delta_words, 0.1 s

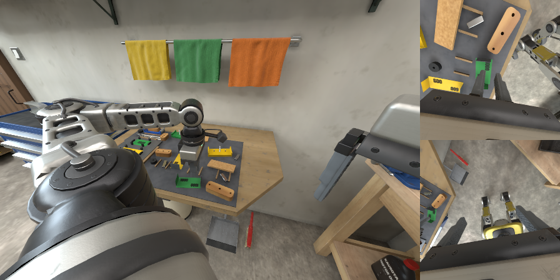R 181 151 68, 0 100 0, 56 0 -83, 110. L -50 345 347, -1 100 0, -18 0 -98, 21. Base. Head 56 32. Camera 433, 0 54 84, 100 0 0

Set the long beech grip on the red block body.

R right 0 tipaway 0 L right 45 down 8 near 14 cw 9 tipright 1 B500500500
